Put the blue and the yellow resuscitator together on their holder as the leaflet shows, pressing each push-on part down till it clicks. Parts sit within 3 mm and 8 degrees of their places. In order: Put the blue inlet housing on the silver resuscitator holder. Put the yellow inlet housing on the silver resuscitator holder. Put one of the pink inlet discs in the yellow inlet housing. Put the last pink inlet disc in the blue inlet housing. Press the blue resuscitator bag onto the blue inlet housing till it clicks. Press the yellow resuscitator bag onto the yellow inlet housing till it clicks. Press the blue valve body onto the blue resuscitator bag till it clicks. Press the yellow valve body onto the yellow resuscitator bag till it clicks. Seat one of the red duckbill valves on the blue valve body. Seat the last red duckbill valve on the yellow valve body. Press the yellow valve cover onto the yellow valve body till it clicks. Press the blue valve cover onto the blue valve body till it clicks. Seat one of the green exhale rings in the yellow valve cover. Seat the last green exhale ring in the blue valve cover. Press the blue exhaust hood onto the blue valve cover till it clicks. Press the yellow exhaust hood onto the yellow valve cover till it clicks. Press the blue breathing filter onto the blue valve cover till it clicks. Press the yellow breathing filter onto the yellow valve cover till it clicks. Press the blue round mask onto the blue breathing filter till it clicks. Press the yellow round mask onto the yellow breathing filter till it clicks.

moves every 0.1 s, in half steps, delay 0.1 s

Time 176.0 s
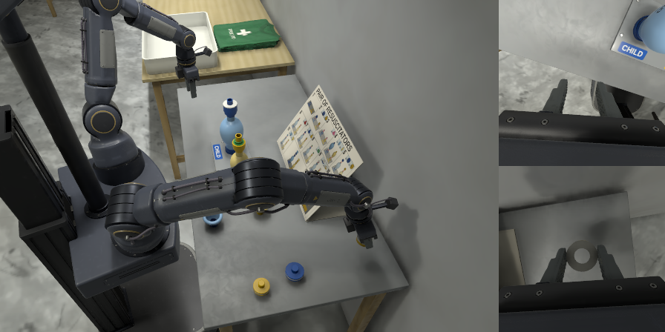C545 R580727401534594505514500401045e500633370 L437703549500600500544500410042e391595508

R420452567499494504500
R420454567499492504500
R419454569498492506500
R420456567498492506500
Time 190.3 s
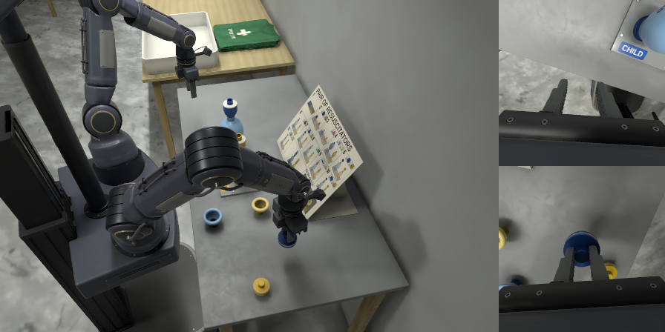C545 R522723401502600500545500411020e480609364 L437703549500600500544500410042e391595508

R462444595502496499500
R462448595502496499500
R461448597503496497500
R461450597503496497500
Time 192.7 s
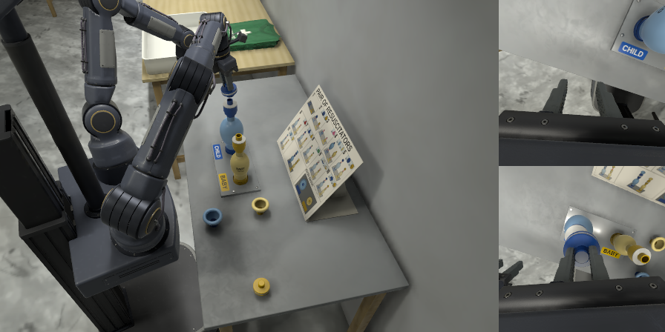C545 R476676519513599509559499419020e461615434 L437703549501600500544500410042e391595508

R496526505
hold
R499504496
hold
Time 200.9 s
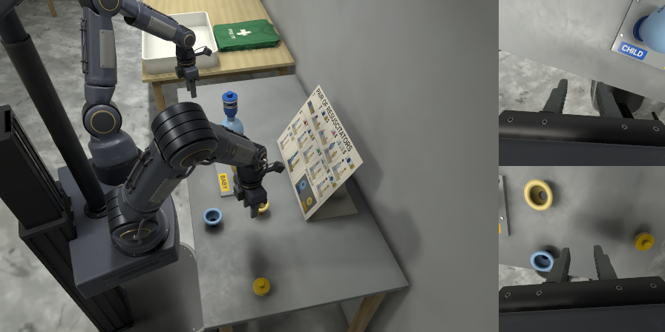C545 R496716412500600501547501412034e468600367 L437703549500600500544500410042e391595508

R516552405498502499500
R516552405498502499500
R516552403500504500500
R517548407
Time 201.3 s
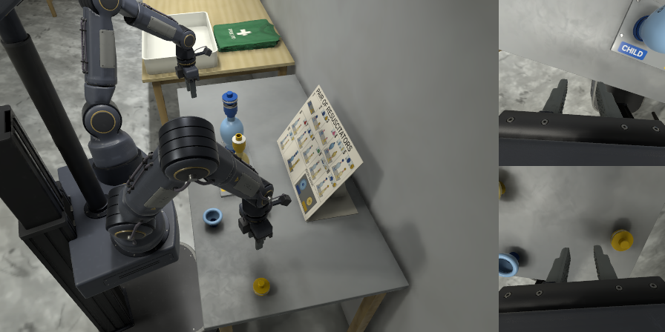C545 R500727392500600500546500411034e471603361 L437703549500600500544500410042e391595508

R514540419
R510532432
R507522452
R504512470
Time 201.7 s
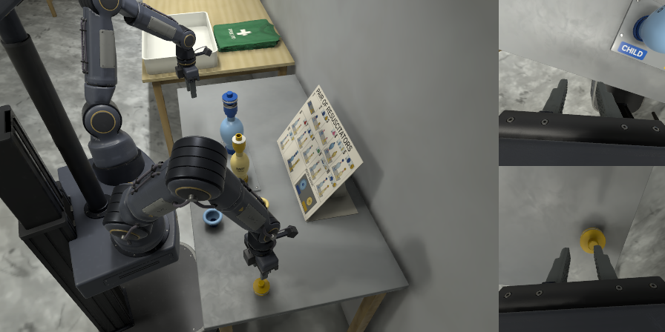C545 R503736375500600501545501411034e475607355 L437703549500600500544500410042e391595508

R502506486
hold
R498498499498502499500
hold
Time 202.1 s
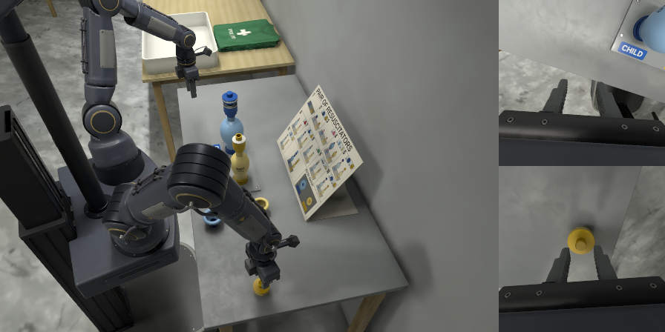C545 R504738371500600501545501411034e476609353 L437703549500600500544500410042e391595508

hold
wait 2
R499500502
hold
hold
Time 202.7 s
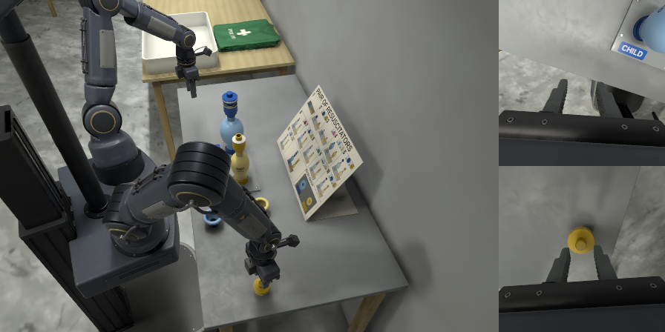C545 R504738371500600500544500410034e476609354 L437703549500600500544500410042e391595508

hold
R498508499
R498520499
R498532499
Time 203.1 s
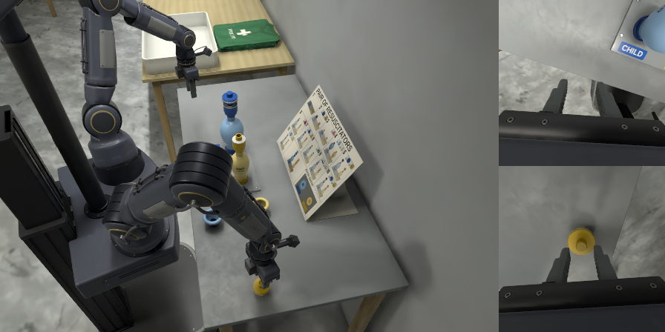C545 R504740372500600500544500410034e476609354 L437703549500600500544500410042e391595508

R498538501e531528502
R498530499e525524501
R498520499e516516502
Re509506505
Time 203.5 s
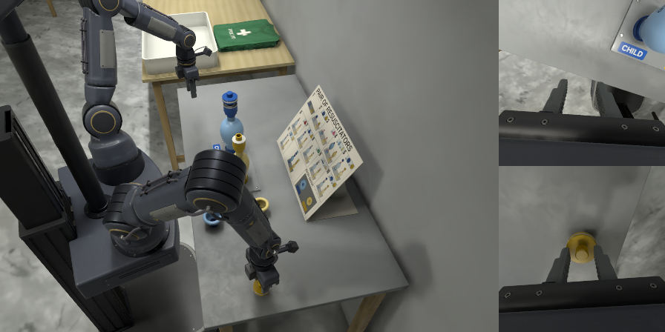C545 R504746372500600500544500410034e482614355 L437703549500600500544500410042e391595508

hold
hold
R498500499500500500473
hold
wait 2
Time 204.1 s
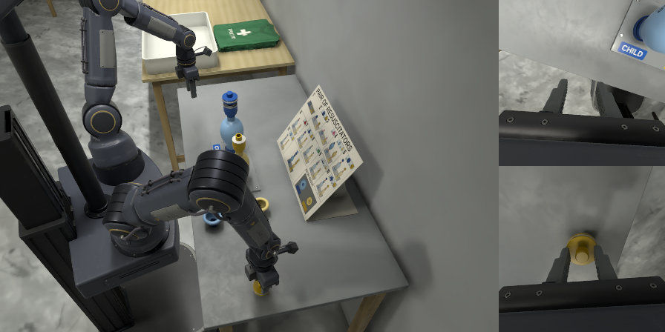C545 R504747372500600500544500410034e483615355 L437703549500600500544500410042e391595508

hold
hold
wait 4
R498486499
R498468501
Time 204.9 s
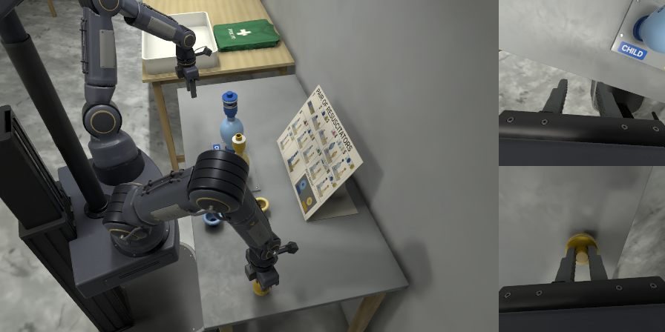C545 R504747372500600500544500410018e483615355 L437703549500600500544500410042e391595508

R496442515
R493422533500498500500
R489414555501498498500
R485418571502498499500
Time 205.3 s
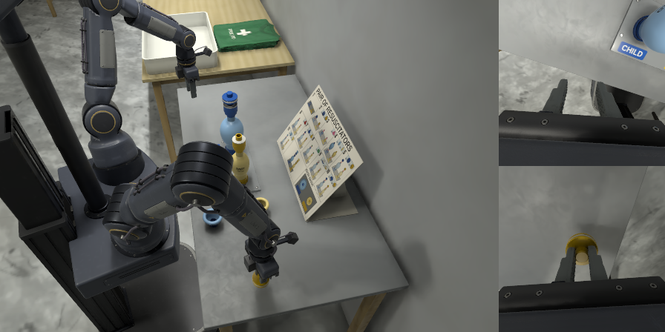C545 R503736375500600500545500410018e475608355 L437703549500600500544500410042e391595508

R484422583502496499500
R482426588502496499500
R481432592503496497500
R483436595503496497500
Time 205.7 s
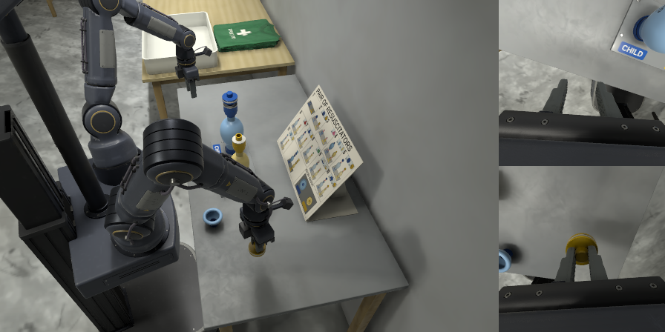C545 R500720391502600501547500412018e464599359 L437703549500600500544500410042e391595508

R483440595503496497500
R482442597504494495500
R481438599504494495500
R482436597504494495500
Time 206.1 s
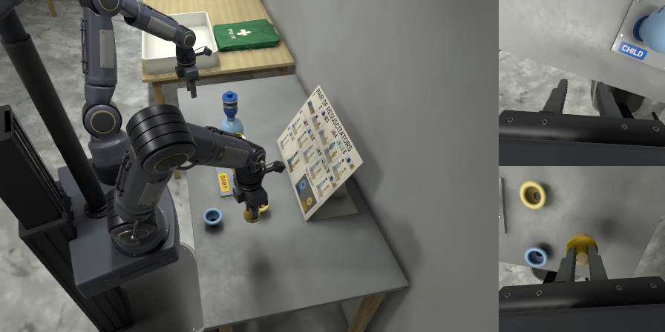C545 R497707411505600502549500413018e460596363 L437703549500600500544500410042e391595508

R483434595504492495500
R483434595505492495500
R483434595505494495500
R483440595504494495500
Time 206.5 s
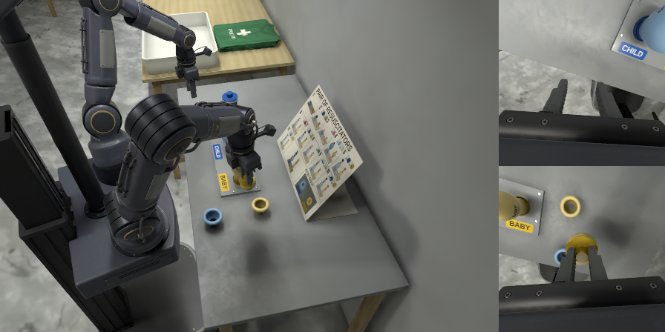C545 R493694431509599505554500416018e459595368 L437703549500600500544500410042e391595508

R481446599504494495500e527508545
R480452602503494497500
R479462606503496497500
R479472608503496497500
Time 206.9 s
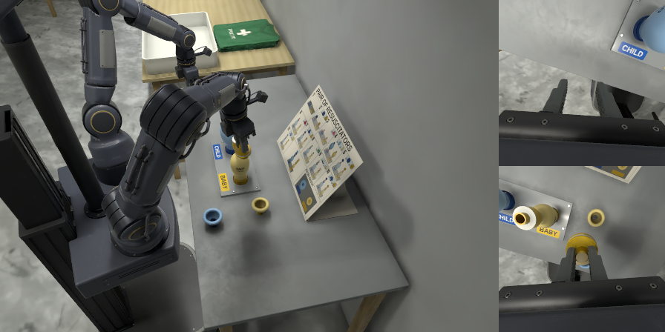C545 R489682452511599508557500418018e464596377 L437703549500600500544500410042e391595508

R479490600503496497500
R483508586
R488526561502498499500
R491536541
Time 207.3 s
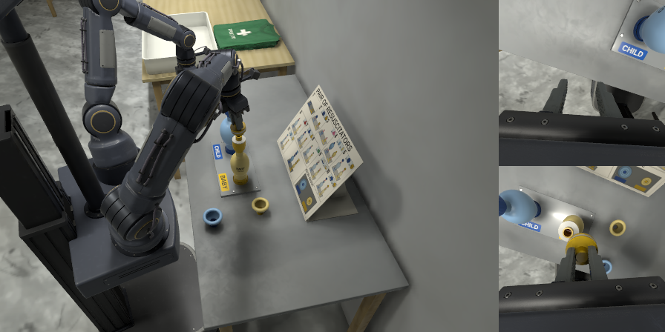C545 R485680473513599509559500419018e469599393 L437703549500600500544500410042e391595508

R495534519502500499500
R498524506
R499514498
hold
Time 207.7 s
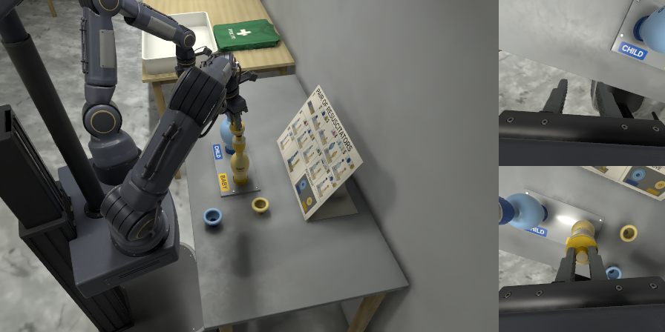C545 R484686479514599510559500419018e471602400 L437703549500600500544500410042e391595508

hold
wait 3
R501498496
hold
hold
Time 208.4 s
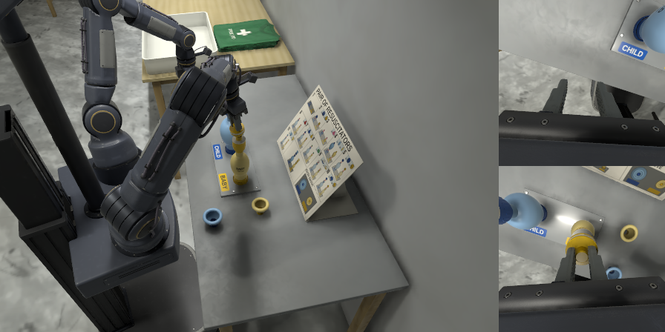C545 R484687479514599510559500419018e471602400 L437703549500600500544500410042e391595508

hold
R497502497
R497506495
R497506495
R499504498
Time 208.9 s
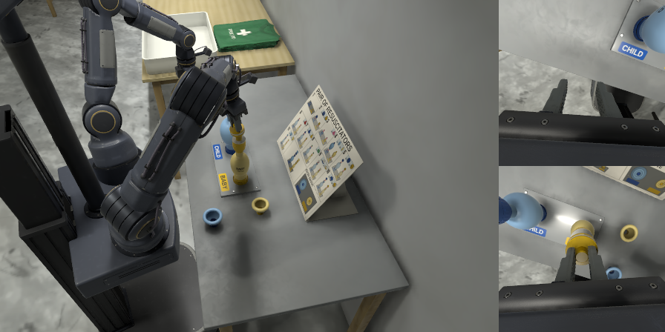C545 R484688479514599510559500419018e471602400 L437703549500600500544500410042e391595508

R502502501499500502500
R504500501497500503500
R504500501494500507500
R502502501492500512500
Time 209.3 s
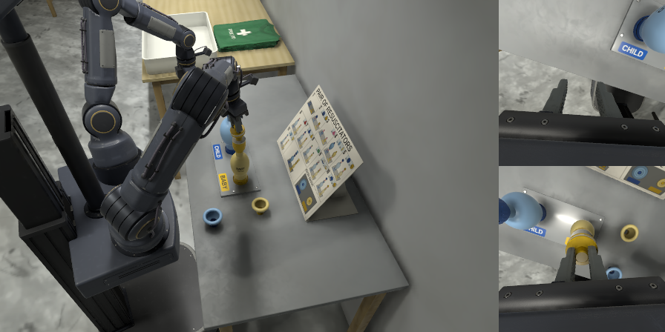C545 R485689479512599509559500419018e472603401 L437703549500600500544500410042e391595508

R502504501489500516500
R502504501487500517500
R502504499491500512500
hold
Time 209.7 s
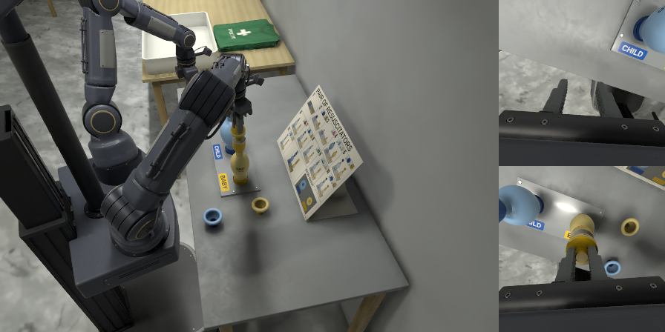C545 R485690480502600501559500419018e475607405 L437703549500600500544500410042e391595508

R499498498
hold
R499498498
hold
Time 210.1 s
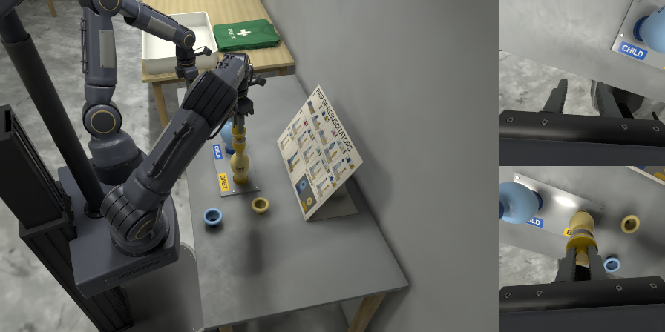C545 R485690480500600500559500419018e476608405 L437703549500600500544500410042e391595508

R499504498
R499514498
R499520498
R501520496
R499520498
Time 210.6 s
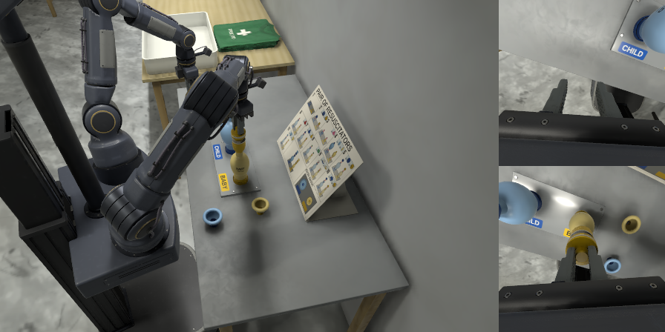C545 R485692480500600500559500419018e476608406 L437703549500600500544500410042e391595508

R499526498
R501528496
hold
R500520494e512512501
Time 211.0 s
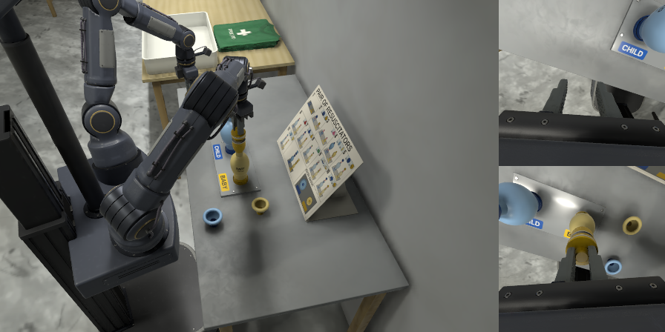C545 R485693480500600501559500419018e476608406 L437703549501600500544500410042e392595508

R497506495
R499496496
R497488495
R497484495
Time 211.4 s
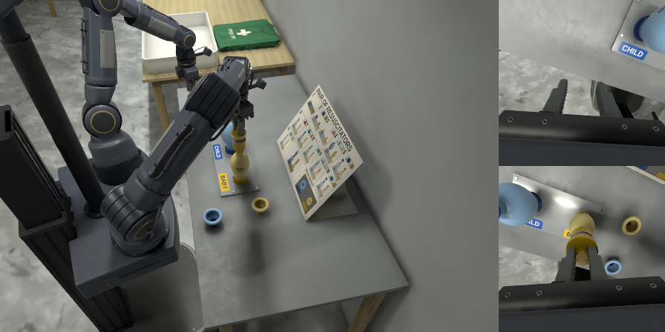C545 R486693480500600500559500419018e477609406 L437703549500600500544500410042e392595508

R497486497
hold
hold
hold
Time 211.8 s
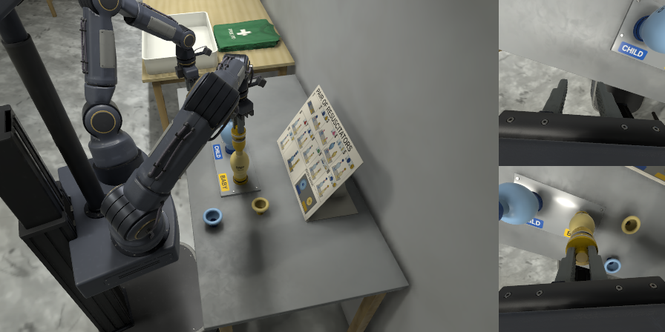C545 R486691480500600500559500419018e477608405 L437703549501600500544500410042e391595508

R499504496
R499508496
R499508498
R499504498498500499514
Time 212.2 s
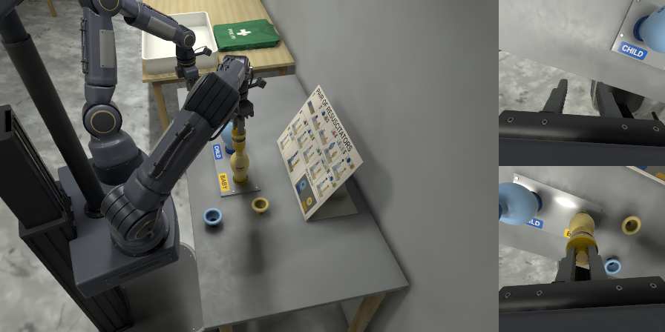C545 R486692480500600501559500419018e477608405 L437703549500600500544500410042e391595508

R499502498
hold
R499498496499500502500
hold
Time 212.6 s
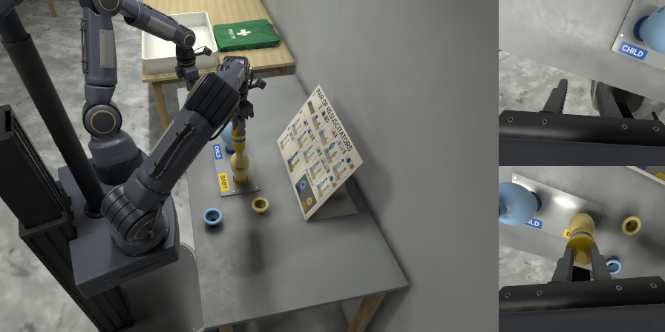C545 R486693480500600500559500419031e477609406 L437703549500600500544500410042e391595508

hold
hold
hold
R499488498
R499474498
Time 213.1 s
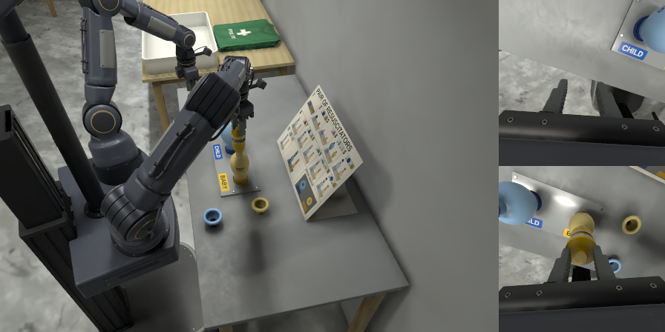C545 R486692480500600500559500419032e477609406 L437703549500600500544500410042e391595508

R496458493
R493452486
R487456472500496500500
R480470457500494500540
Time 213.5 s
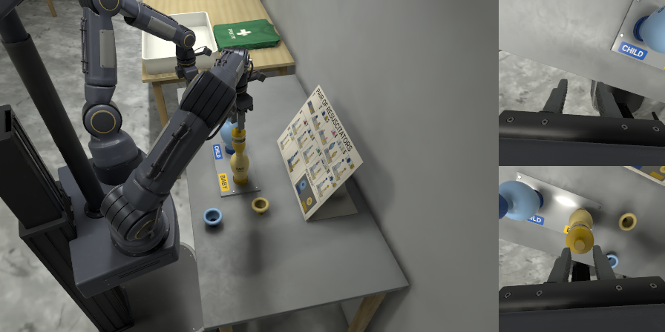C545 R485684478500600500559500420032e475606403 L437703549500600500544500410042e391595508

R475492441500490500540
R467512431500488500540
R465538424500484500540
R467558425500482500537
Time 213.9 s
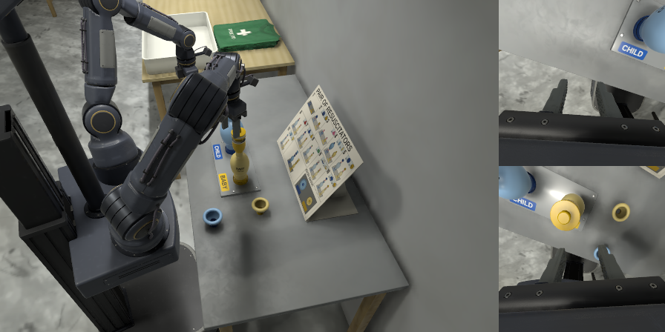C545 R479684466500600500565500424055e472601393 L437703549500600500544500410042e391595508

R469576430500478500500
R472584436500476500500
R475590441500474500500e519512491
R476592444500474500500e525518501
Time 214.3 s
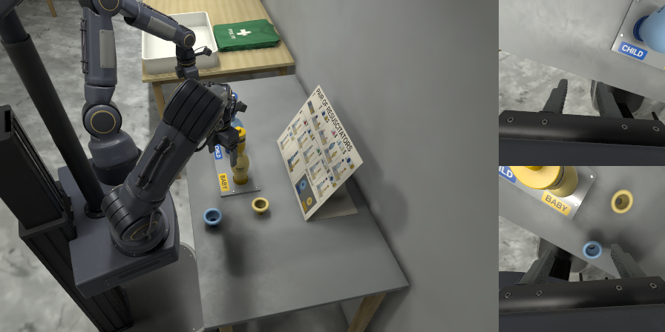C545 R473700452500600500577500436084e471600386 L437703549500600500544500410042e391595508

R475592446500474500500e526520509
R474592443500474500500
R473590445500478500500
R477590448500482500500
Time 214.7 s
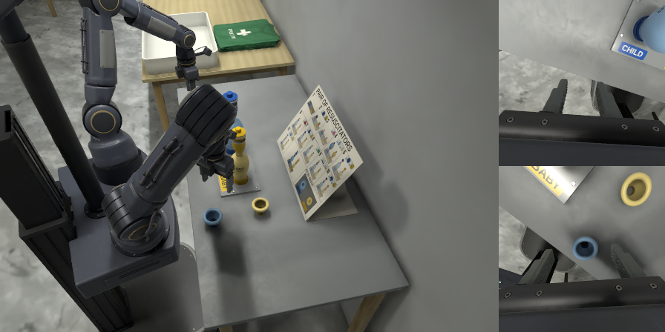C545 R468720441500600500587500452084e476603387 L437703549500600500544500410042e391595508

R479580457500486500500
R482564466500492500500
R486544475500496500500
R492526483
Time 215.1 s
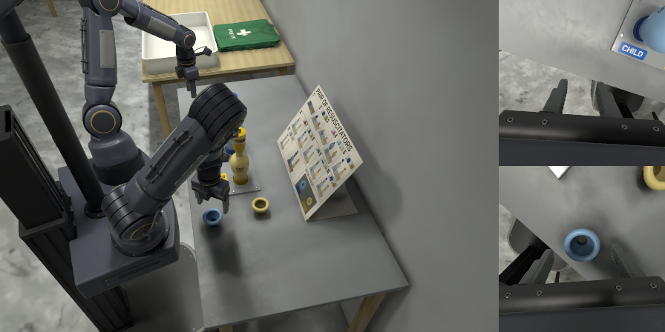C545 R464735433500600500591500459084e480608396 L437703549500600500544500410042e391595508

R496512491
hold
hold
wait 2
R499508498
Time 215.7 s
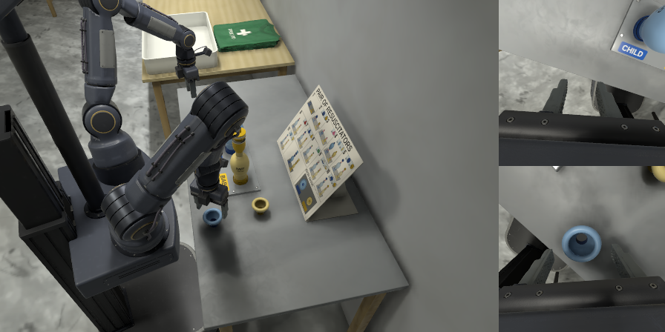C545 R464738431500600500591500459084e481610399 L437703549500600500544500410042e391595508

R499520498
R499534498500498500500e514524533
R499538498e515530537
R499532498e510524532
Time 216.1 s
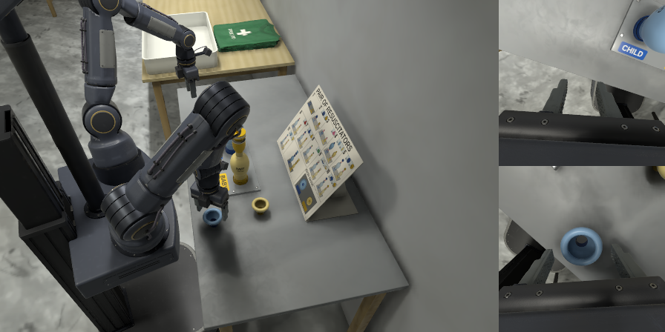C545 R464742431500600500592500460084e482612403 L437703549500600500544500410042e391595508

R498520499e506516522
R498508499
hold
hold
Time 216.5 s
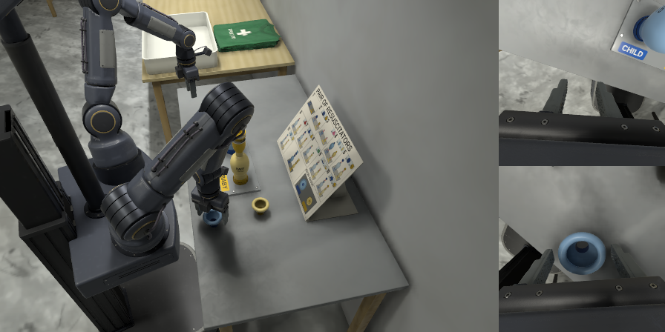C545 R463747431500600500592500460084e484616408 L437703549501600500544500410042e391595508

R501498498500500500469
hold
hold
hold
